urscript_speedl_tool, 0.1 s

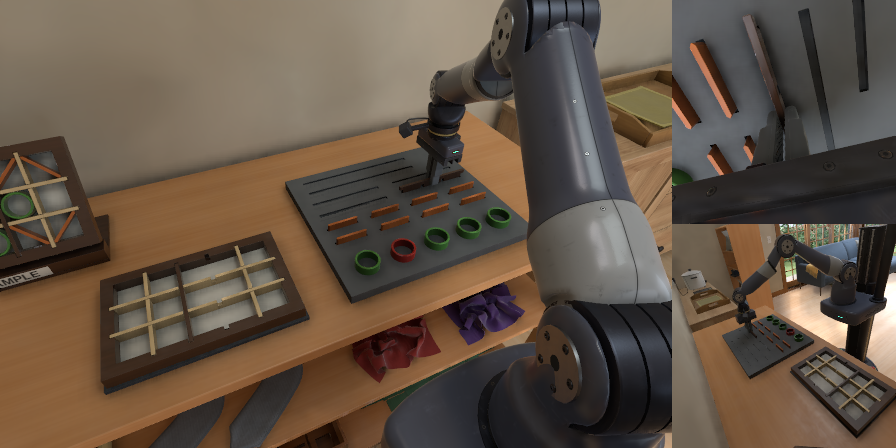R 234 565 771, 0 100 0, -41 0 91, 6. Base. Camera 605, 0 68 73, 100 0 0

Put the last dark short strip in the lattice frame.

speedl(in_tool([0.061, -0.008, -0.121, 0.00, 0.00, 0.00]), a=5)
rq_move(255)
set_base([0.000, 0.000, 0.00])
